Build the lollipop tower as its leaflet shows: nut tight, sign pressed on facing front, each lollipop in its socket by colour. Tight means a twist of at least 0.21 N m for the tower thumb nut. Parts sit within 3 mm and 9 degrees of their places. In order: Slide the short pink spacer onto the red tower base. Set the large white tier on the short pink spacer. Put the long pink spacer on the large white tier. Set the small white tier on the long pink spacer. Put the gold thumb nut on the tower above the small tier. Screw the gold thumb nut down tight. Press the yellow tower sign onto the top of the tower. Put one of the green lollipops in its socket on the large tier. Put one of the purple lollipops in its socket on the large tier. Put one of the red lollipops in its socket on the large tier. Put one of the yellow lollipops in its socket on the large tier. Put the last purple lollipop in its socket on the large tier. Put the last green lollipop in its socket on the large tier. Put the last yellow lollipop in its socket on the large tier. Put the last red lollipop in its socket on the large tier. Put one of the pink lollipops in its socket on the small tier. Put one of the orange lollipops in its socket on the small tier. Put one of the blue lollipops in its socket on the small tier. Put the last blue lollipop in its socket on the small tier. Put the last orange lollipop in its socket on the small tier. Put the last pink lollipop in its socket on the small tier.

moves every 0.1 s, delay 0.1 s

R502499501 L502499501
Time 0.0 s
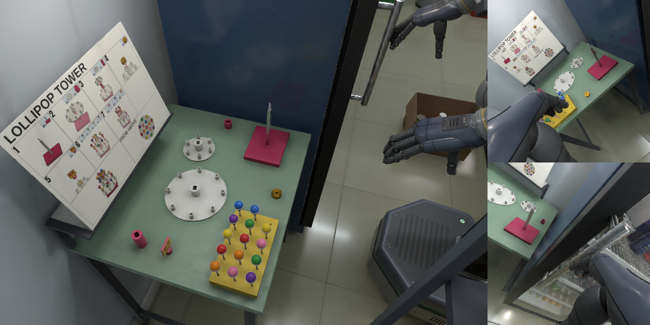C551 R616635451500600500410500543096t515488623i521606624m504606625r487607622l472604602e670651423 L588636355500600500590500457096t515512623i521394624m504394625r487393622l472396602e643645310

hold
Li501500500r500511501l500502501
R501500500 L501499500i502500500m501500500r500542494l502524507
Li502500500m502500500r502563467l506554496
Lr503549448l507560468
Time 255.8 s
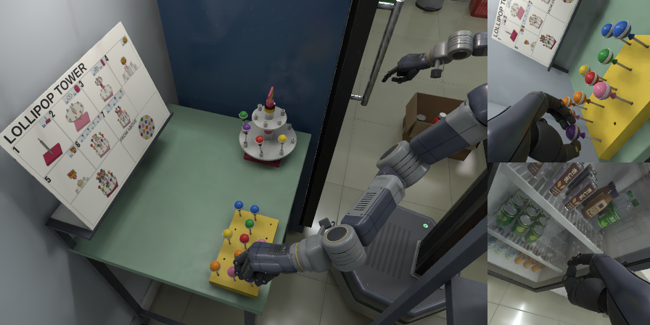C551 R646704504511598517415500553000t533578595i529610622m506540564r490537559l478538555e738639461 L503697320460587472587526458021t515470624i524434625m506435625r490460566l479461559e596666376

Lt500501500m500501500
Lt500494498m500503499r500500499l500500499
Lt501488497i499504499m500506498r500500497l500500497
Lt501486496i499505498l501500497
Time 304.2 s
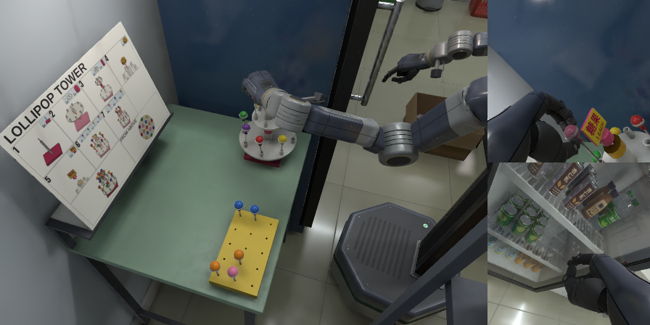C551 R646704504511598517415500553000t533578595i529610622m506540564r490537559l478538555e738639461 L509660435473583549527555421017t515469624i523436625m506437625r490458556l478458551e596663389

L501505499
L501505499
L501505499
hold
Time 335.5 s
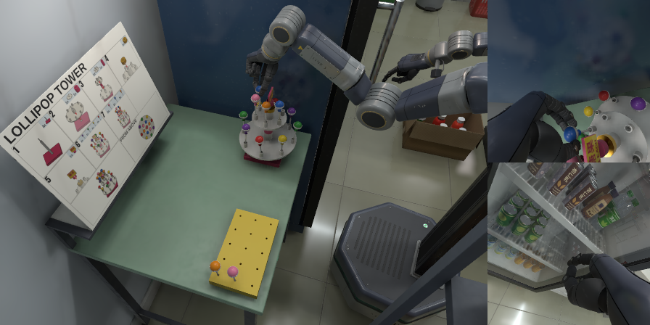C551 R647704504511598517415500553000t533578595i529610622m506540564r490537559l478538555e738639461 L512662446478594473520477405018t515471624i523438625m506437625r490457556l478458551e584646406

L500499499t500502500i500498500m500498500
Lt500503500i500497500m500497500
Lt500503500i500496500m500496500
Lt500505500i500493500m500494500r500502502l500501502
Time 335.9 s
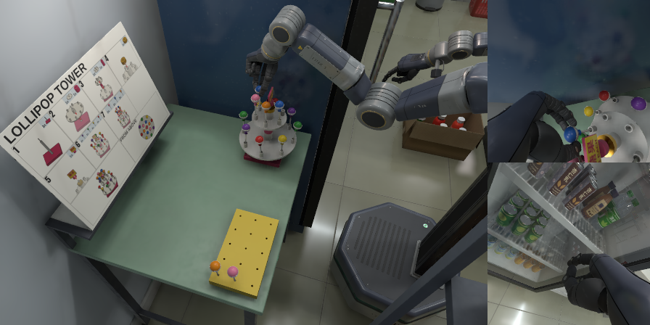C551 R647704504511598517415500553000t533578595i529610622m506540564r490537559l478538555e738639461 L512662446478594473520477405023t515474624i524436625m506434625r490457556l478458551e584646406

Li500494500m500495500r500501504l500501503
Lr500503504l501502506
Lr500501506l500501504
Lr500501503l500500502
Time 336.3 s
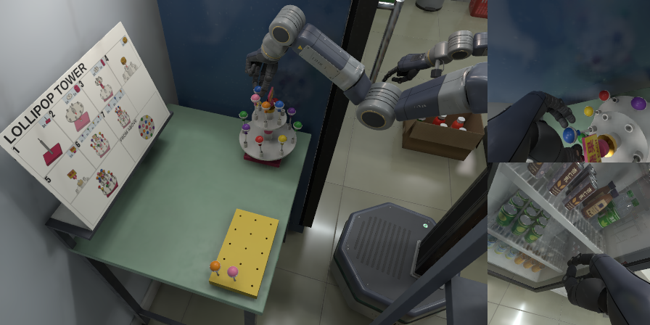C551 R647704504511598517415500553000t533578595i529610622m506540564r490537559l478538555e738639461 L512662446478594473520477405034t515478624i524429625m506429625r490459560l478460555e584646406

L501499499r500500502l500500502
Lr500500502
L501496499
L500493500r500500502l500500501
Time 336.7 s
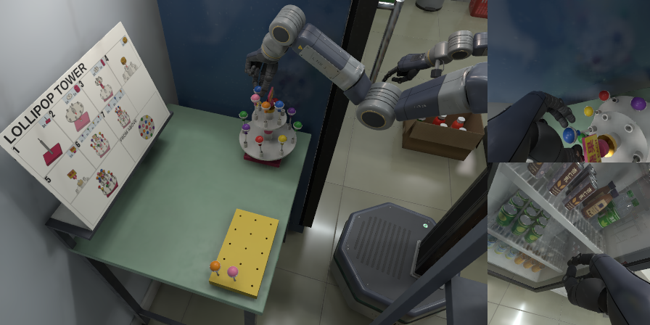C551 R647704504511598517415500553000t533578595i529610622m506540564r490537559l478538555e738639461 L512662446478594473520477405034t515478624i524429625m506429625r490460564l478460558e584646407

L500488501500499501500r500500502
L500483502
L497481494502495500500l501501501
L492484480503487500500
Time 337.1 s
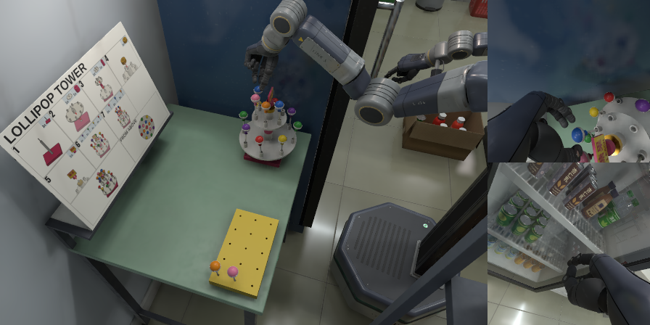C551 R647704504511598517415500553000t533578595i529610622m506540564r490537559l478538555e738639461 L511655445478594473524478405034t515478624i524429625m506429625r490460566l478460559e582643408

L486489464505481502500e499503495
L482495451506478502500
L481500444505476503500
L481503442505476503500
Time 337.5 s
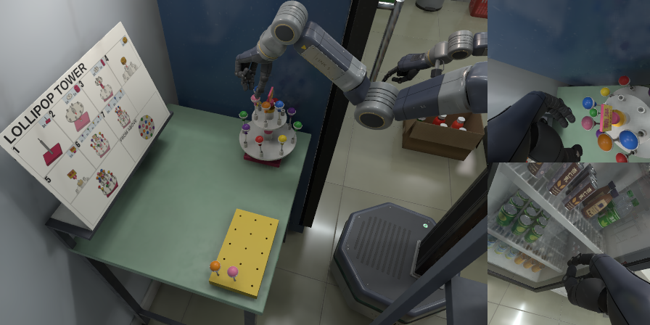C551 R647704504511598517415500553000t533578595i529610622m506540564r490537559l478538555e738639461 L504653426484595474554487417034t515478624i524429625m506429625r490460566l479461559e582646403

L482506443505476503500
L483509444504476504500
L484511444503477505500
L486512444503477505500
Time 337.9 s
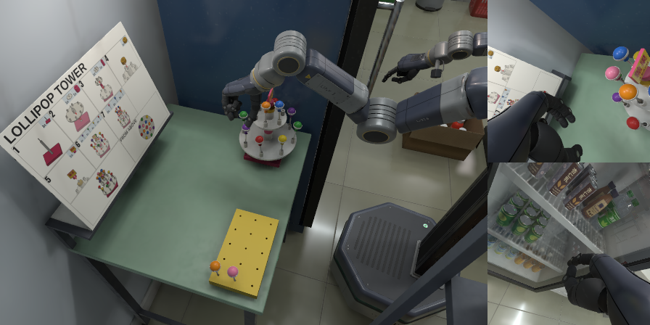C551 R646704504511598517415500553000t533578595i529610622m506540564r490537559l478538555e738639461 L496657401487596476581496441034t515478624i524429625m506429625r490460566l479461559e582651396

L487514445503477505500e504509489
L487516445502477505500e505508491
L488517445502477506500
L489518445501476506500
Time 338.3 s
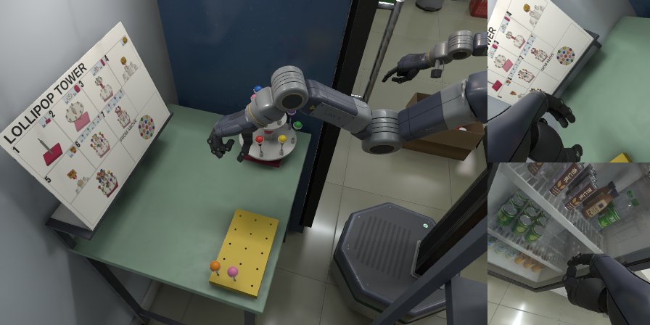C551 R646704504511598517415500553000t533578595i529610622m506540564r490537559l478538555e738639461 L490664376489596476596505473034t515478624i524429625m506429625r490460566l479461559e584655391

L490520446501476506500
L491522447500476507500
L492524448499476507500
L493525449499475507500
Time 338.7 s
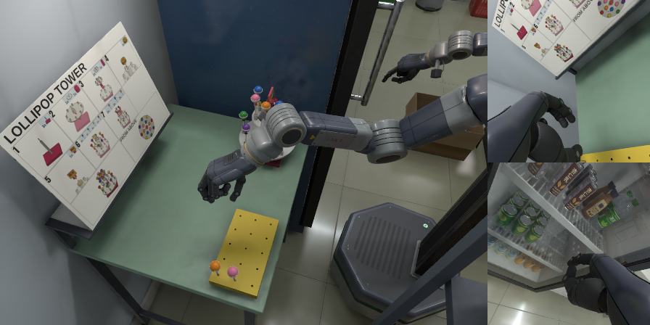C551 R646704504511598517415500553000t533578595i529610622m506540564r490537559l478538555e738639461 L486673352489596473598514510034t515478624i524429625m506429625r490460566l479461559e586658386

L494527450499475507500
L495530451498474506500
L496528460497476505500
L498523474497481505500
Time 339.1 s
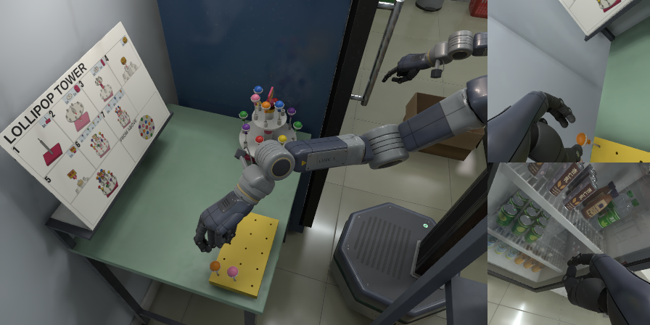C551 R646704504511598517415500553000t533578595i529610622m506540564r490537559l478538555e738639461 L484687330493594466584523549034t515478624i524429625m506429625r490460566l479461559e584657383

L499514487498488504500
L500504496
L501499500
hold
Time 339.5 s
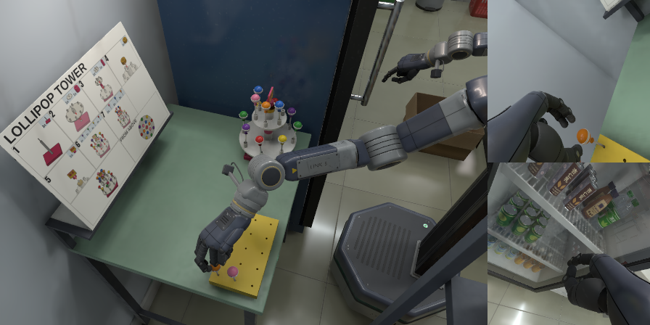C551 R646704504511598517415500553000t533578595i529610622m506540564r490537559l478538555e738639461 L483690327493593465580526554034t515478624i524429625m506429625r490460566l479461559e583657382

hold
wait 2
L501499501
hold
L501499501
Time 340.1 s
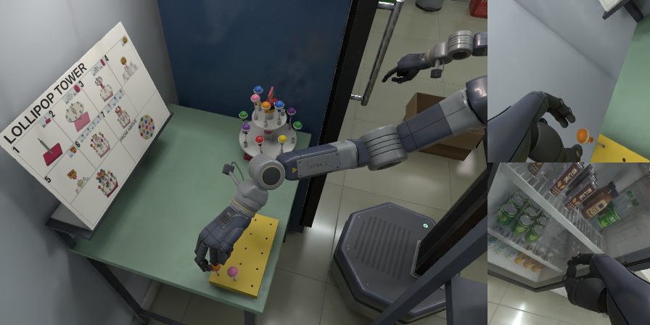C551 R646704504511598517415500553000t533578595i529610622m506540564r490537559l478538555e738639461 L483690328493593465580526554034t515478624i524429625m506429625r490460566l479461559e583657382

hold
L501500500
L501502499t500496500i500504500m500505500
L499512497t500492500i500508500m500508500
L498520495t500495500i500502500m500502499r500500499
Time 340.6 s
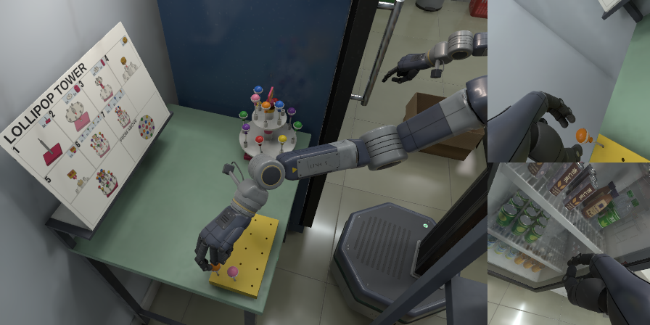C551 R646704504511598517415500553000t533578595i529610622m506540564r490537559l478538555e738639461 L483692328493593465580526554026t515474624i524433625m506433626r490460566l479461559e583657381

L498515496t500498500i500502500m500503500r499500500
L499507498t500497500i500505500m500505500r499500500
Li500505500m500504500
Lt500496500i500504500m500503500
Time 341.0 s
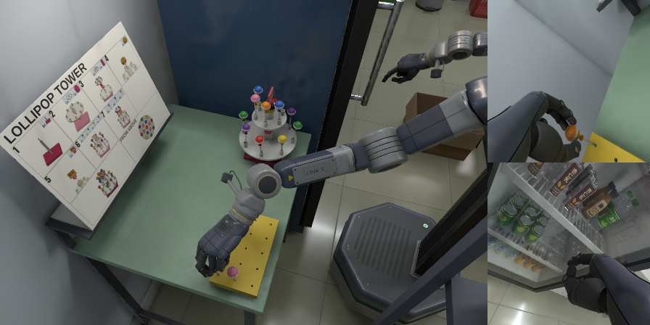C551 R646704504511598517415500553000t533578595i529610622m506540564r490537559l478538555e738639461 L482697327493593465580526554020t515471624i524436626m506437626r489460566l479461559e582657380

Lt501495499i500501499m500502499r501500500
Lt501489497i499504498m500504498r501500497l500500498
Lt502484495i499507498m500507497l501500497
Lt501486495i499507498r500500497
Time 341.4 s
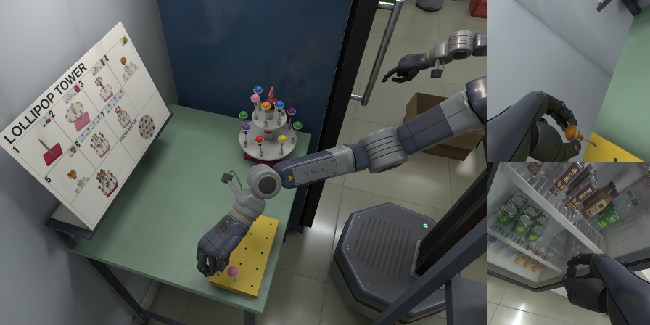C551 R646704504511598517415500553000t533578595i529610622m506540564r490537559l478538555e738639461 L482697327493593465580526554017t515470624i524437625m506438625r490460564l479461558e583657380

L501495500t501486496i499509498m500508497r500500497l501499497
L501490500r500500497
L501483500r500500497l500500498
L503476501r500500497l500500498
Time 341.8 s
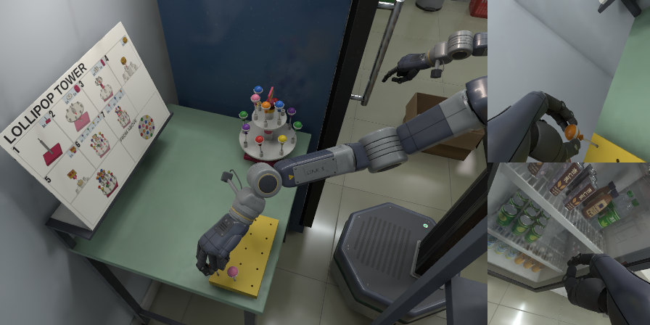C551 R646704504511598517415500553000t533578595i529610622m506540564r490537559l478538555e738639461 L482694327493593465580526554016t515469624i524438625m507439625r490460561l479460555e582657381

L509471508500502500500e503500511
L516468517500504500500m499506498r500499498l500499498
L524466526499505500500
L530465533500506500500
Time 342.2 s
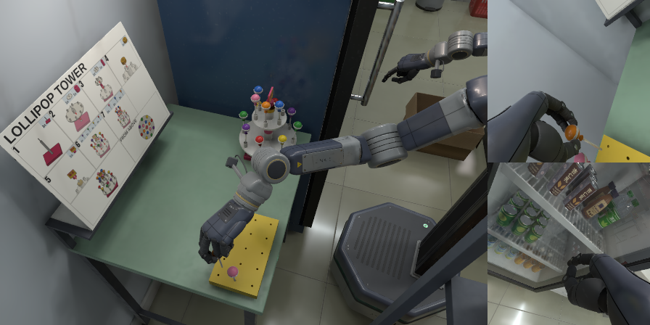C551 R646704504511598518415500553000t533578595i529610622m506540564r490537559l478538555e738639461 L487681332492593465582527551016t515469624i524438625m506439625r491460558l479460552e587659386

L531466537500507499500r499499499l500499499
L531467538500508499500
L530469540500508500500
L528470541500508500500r500499499
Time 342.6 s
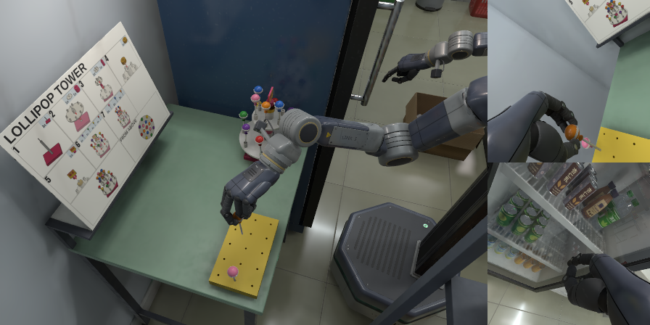C551 R647704504511598517415500553000t533578595i529610622m506540564r490537559l478538555e738639461 L500666348487593465587527541015t515469624i524438626m506439625r490459557l478458551e598663390

L527470542501508499500
L526470544501509499500
L525471544500510499500
L524472545500511500500
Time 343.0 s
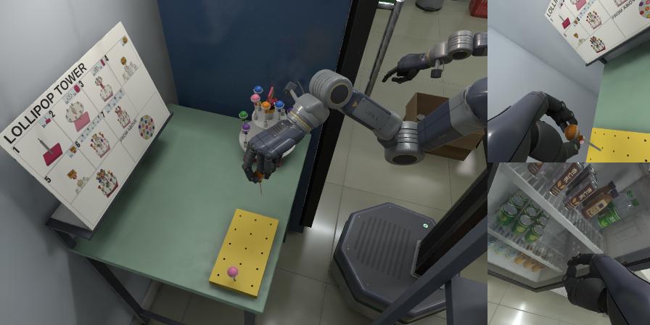C551 R646704504511598517415500553000t533578595i529610622m506540564r490537559l478538555e738639461 L511653368482593468592527529015t515469624i524438626m506439625r490458556l478458551e602664393

L522472547501512500500e503494517
L520473548501512500500
L518474548500513500500
L517475549500515500500
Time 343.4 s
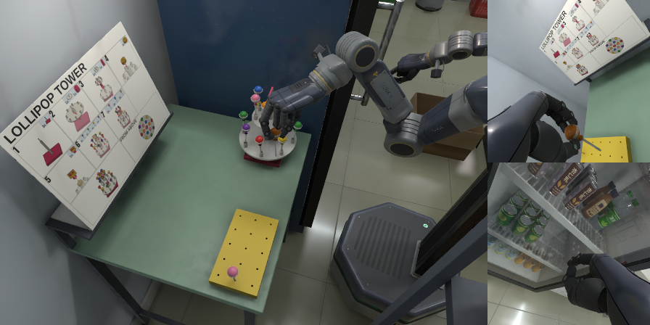C551 R647704504511598517415500553000t533578595i529610622m506540564r490537559l478538555e738639461 L520641389476593472595528512015t515469624i524438626m506439625r490458556l478458551e603661400

L515477550501517500500
L512480551501519500500
L509483553500522500500
L506487554501525500500
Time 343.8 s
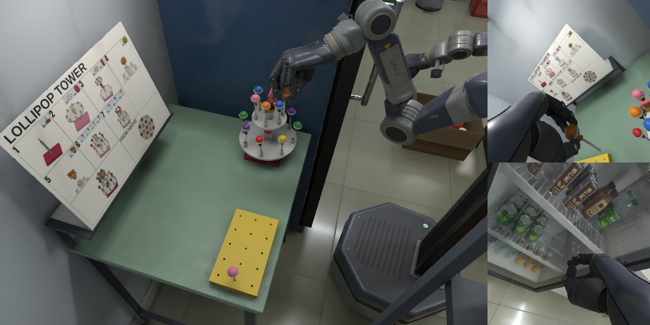C551 R647704504511598517415500553000t533578595i529610622m506540564r490537559l478538555e738639461 L526631416468593481594528481015t515469624i524438626m506439625r490458556l478458551e602657408

L502495552501527500500
L498504549501529500500t503486496i498509497r500499499
L494517543502530500500
L492530535502530500500e505511488
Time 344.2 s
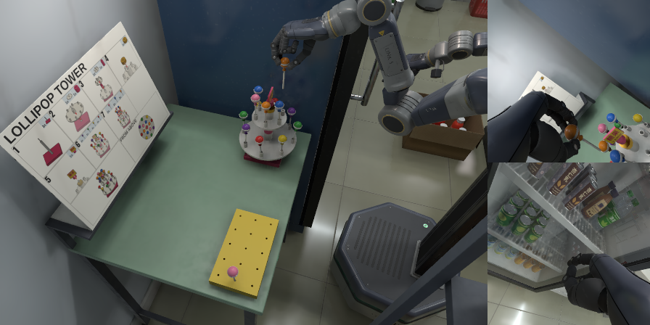C551 R647704504511598517415500553000t533578595i529610622m506540564r490537559l478538555e738639461 L526631436464593494580528447015t515469624i524438626m506440625r490457556l478458551e602655409

L492542523502525500500e509517481
L494547513502519500500e511519476
L496540504502512500500e511516479
L498528499502507500500
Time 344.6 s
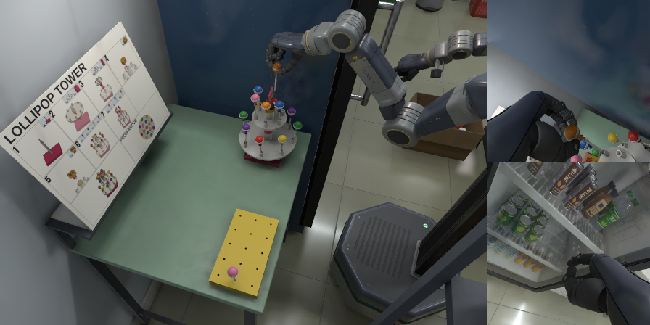C551 R646704504511598517415500553000t533578595i529610622m506540564r490537559l478538555e738639461 L523649447465593508558529424015t515469624i524438625m506440625r490457556l478458551e606662401

L500514498
hold
hold
hold
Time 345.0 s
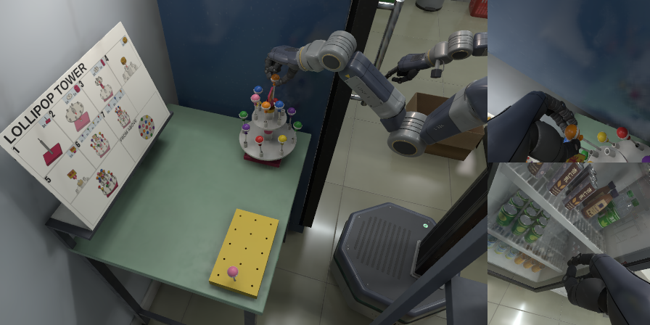C551 R647704504511598517415500553000t533578595i529610622m506540564r490537559l478538555e738639461 L522654447465593511555530422015t515469624i524438625m506440625r490457556l478458551e607663399

L500500498
hold
L500500497
L500500497t501486496m501504499
hold
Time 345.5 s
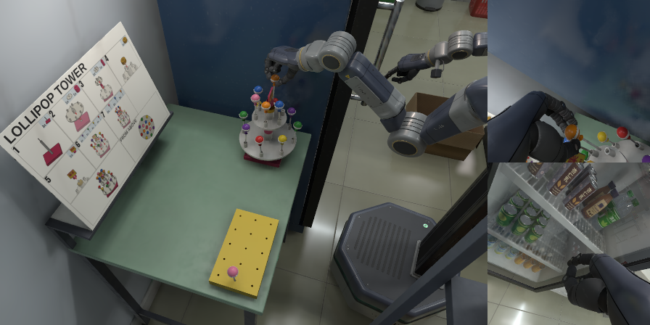C551 R647704504511598517415500553000t533578595i529610622m506540564r490537559l478538555e738639461 L522654447465593511555530422015t515469624i524438625m506440625r490457556l478458551e607663398

hold
L501498498504500499500
L501497497507500497500
L501498497505500498500
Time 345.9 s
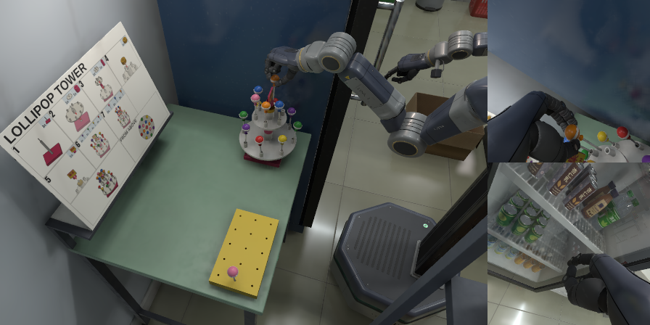C551 R647704504511598517415500553000t533578595i529610622m506540564r490537559l478538555e738639461 L522654446466593514555532423016t515469624i524438625m507439626r490457556l478458551e607664398

hold
L501499499501500500500
hold
hold
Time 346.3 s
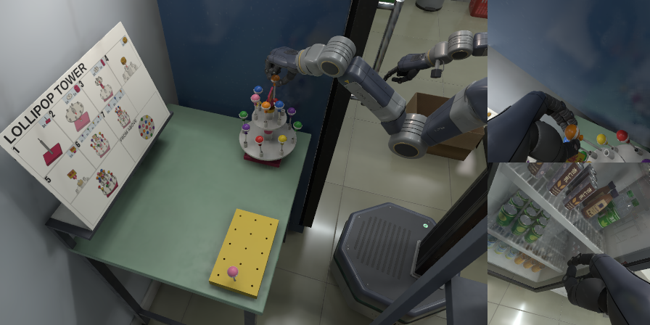C551 R647704504511598517415500553000t533578595i529610622m506540564r490537559l478538555e738639461 L522654446467593518556534424016t515469624i524438625m507439626r490457556l478458551e607664398

hold
hold
hold
L501499500
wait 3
L501501499
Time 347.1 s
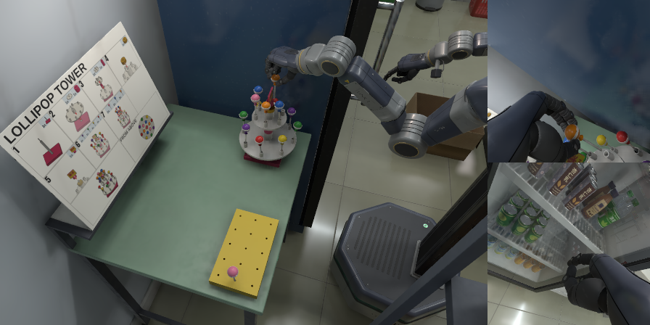C551 R647704504511598517415500553000t533578595i529610622m506540564r490537559l478538555e738639461 L522654446467593518556534424016t515469624i524438625m507439626r490457556l478458551e607664398

L501503499
L502504499t503486496i498510497m499505498
L501505498
L501505498
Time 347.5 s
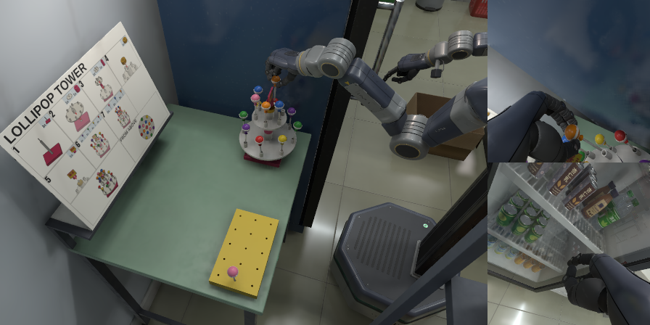C551 R647704504511598517415500553000t533578595i529610622m506540564r490537559l478538555e738639461 L523656446467593518556534424016t515469624i524438626m506439625r490457556l478458551e608665397

L501505499
L499505500
L498504500
L499504499
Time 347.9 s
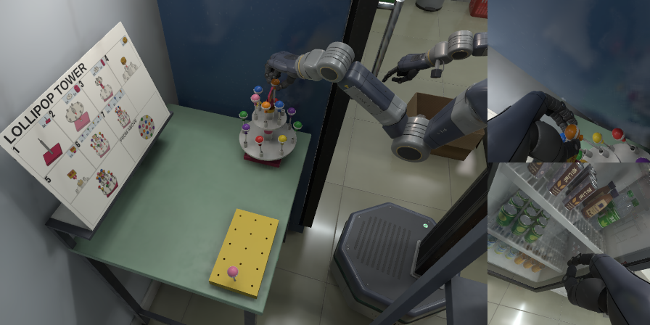C551 R647704504511598517415500553000t533578595i529610622m506540564r490537559l478538555e738639461 L522658447467593518556534424016t516469624i524438626m506440625r490457556l478458551e609665396

L500505498
L501505498
L502505499
L502505499
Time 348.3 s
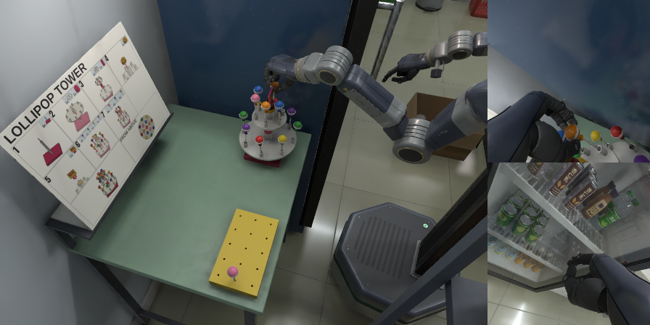C551 R647704504511598517415500553000t533578595i529610622m506540564r490537559l478538555e738639461 L522660446467593518556534424016t516469624i524438626m506440625r490457556l478458551e610666394

L501505499
L501504499
L501502499
hold
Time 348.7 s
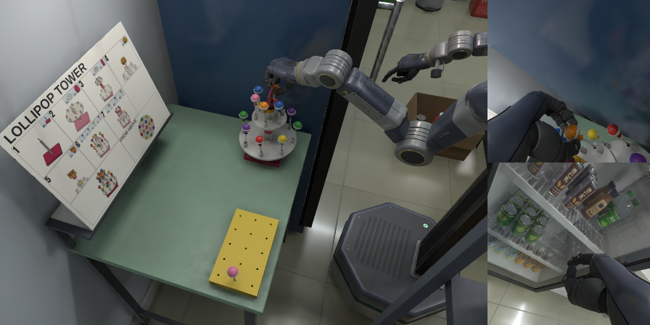C551 R647704504511598517415500553000t533578595i529610622m506540564r490537559l478538555e738639461 L522662446467593518556534424016t516469624i524438626m506440625r490457556l478458551e611667393

hold
Lt501491498i498507498m500503499
Lt500498500i500502500m500501500
Lt500501500i500499500m500499500
L500499499t500502500i500498500m500497500
Lt500503500i500496500m500496500
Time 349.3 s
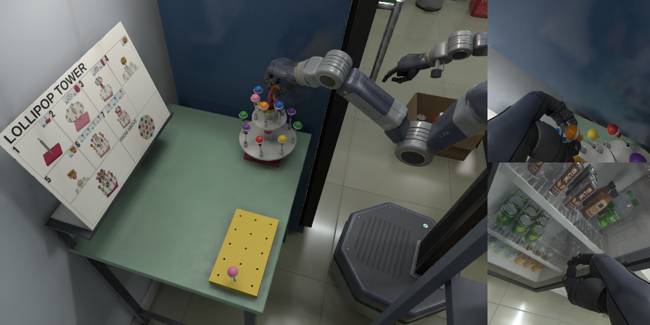C551 R647704504511598517415500553000t533578595i529610622m506540564r490537559l478538555e738639461 L522662446467593518556534424019t515471624i524436626m506439626r490457556l478458551e611667393

Lt500505500i500494500m500493500r500500501l500500501
Lt500506500i500493500m500492500r500502504
Lt500504500i500496500r500503505l501502505
Lr500502506l500501503
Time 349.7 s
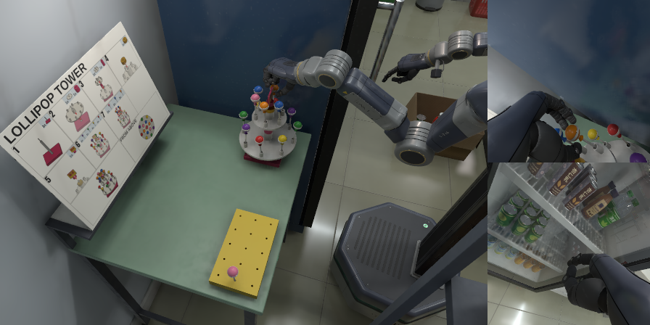C551 R647704504511598517415500553000t533578595i529610622m506540564r490537559l478538555e738639461 L522662446467593518556534424032t515477624i524429626m506430626r490459558l478459552e611667394

Lm501499500l501503504
Ll501502503
L501499499r500500502
L501497498r500500502
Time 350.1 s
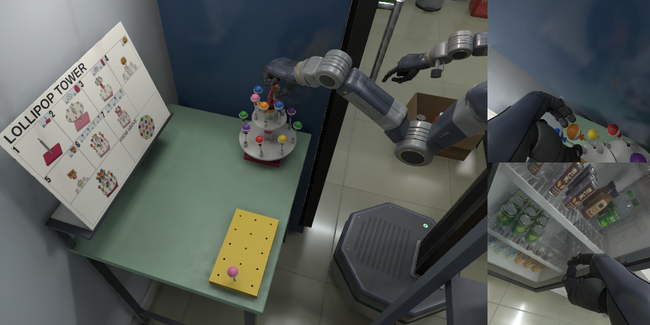C551 R647704504511598517415500553000t533578595i529610622m506540564r490537559l478538555e738639461 L522662446467593518556534424034t515478624i524429626m507429626r490460563l479462557e611667394

L502494498r500500502l500500501
L502491497r500500502
L503486495l500499501
L502483490500499500500
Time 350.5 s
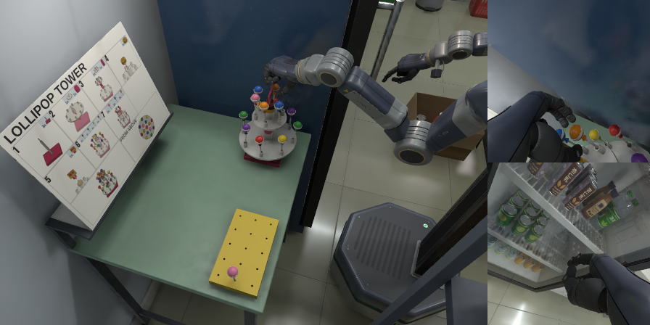C551 R647704504511598517415500553000t533578595i529610622m506540564r490537559l478538555e738639461 L523659446467593517556534424034t515478624i524429626m507429626r490460566l479462558e610666395

L497484480500497501500l500499501
L490487467501494502500
L485491454501493502500
L483495445501493502500e494500494
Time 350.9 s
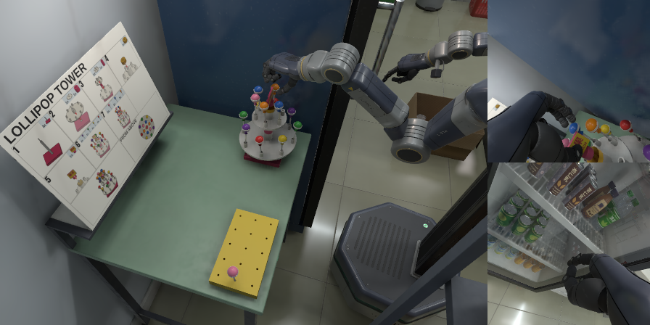C551 R647704504511598517415500553000t533578595i529610622m506540564r490537559l478538555e738639461 L519653432464592516560536429034t515478624i524429626m507429626r490460566l479461560e607666393

L483498442501492502500
L484502442501492502500
L484505441500492502500
L484507442500492502500
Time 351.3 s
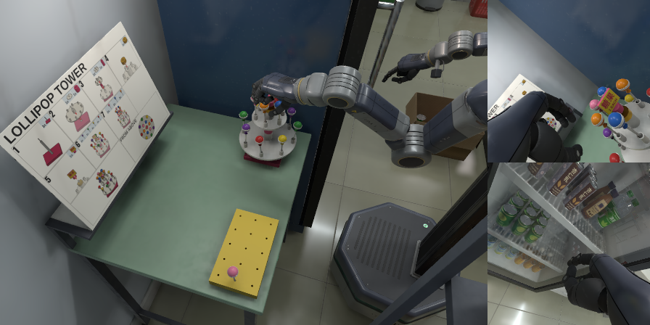C551 R647704504511598517415500553000t533578595i529610622m506540564r490537559l478538555e738639461 L512653409460591513566539436034t515478624i524429626m507429626r490460566l479461560e605667389

L485509442500493502500
L486511442500492502500
L487513443501492503500
L488516444501492503500e494500493
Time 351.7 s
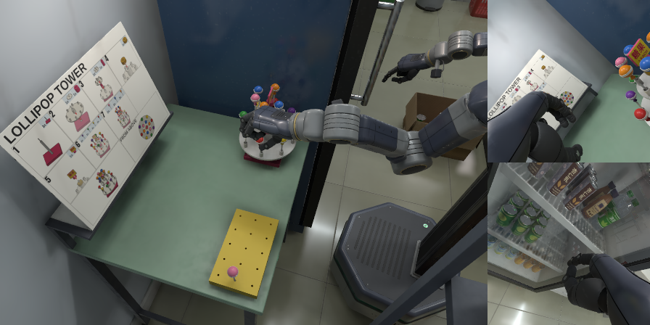C551 R646704504511598517415500553000t533578595i529610622m506540564r490537559l478538555e738639461 L505657383456589508572541444034t515478624i524429626m507429626r490460566l479461560e602667384

L489518444500492503500e493499494
L490519445500492503500
L491522445500491502500
L491525446500491502500
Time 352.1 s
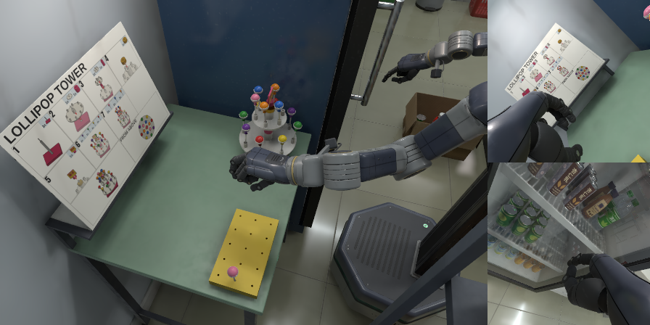C551 R646704504511598517415500553000t533578595i529610622m506540564r490537559l478538555e738639461 L500666358451587503577545454034t515478624i524429626m507429626r490460566l479461560e599666380

L493527448500492503500
L495530449499491503500
L496533452499491503500
L498533457500491503500
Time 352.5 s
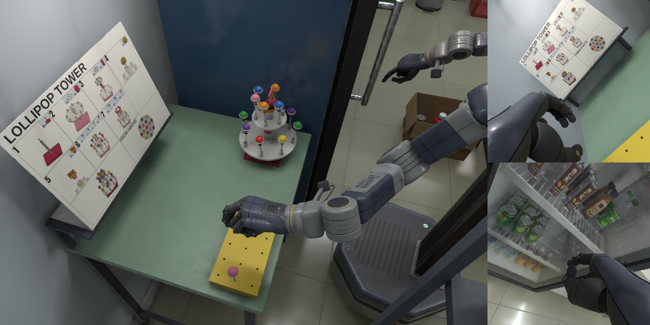C551 R646704504511598517415500553000t533578595i529610622m506540564r490537559l478538555e738639461 L497679335448586497580547464034t515478624i524429626m507429626r490460566l479461560e595666375

L500529467500492503500e497499496
L501522479499493502500
L501510491
L501502498
